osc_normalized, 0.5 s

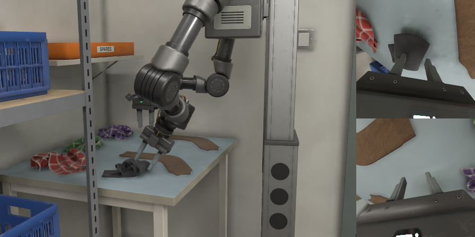R 445 -194 881, 0 0 -100, 93 -37 0, 50. L 352 152 822, 51 5 -86, -85 15 -50, 49. Base. Camera -63 1503 1236, 21 -96 -18, -98 -21 -1

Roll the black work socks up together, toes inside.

[0.000, 0.000, 0.000, 0.000, 0.000, 0.000, 0.09, 0.053, 0.004, -0.070, 0.000, -0.003, 0.004, 0.11, 0.000, 0.000, 0.000]
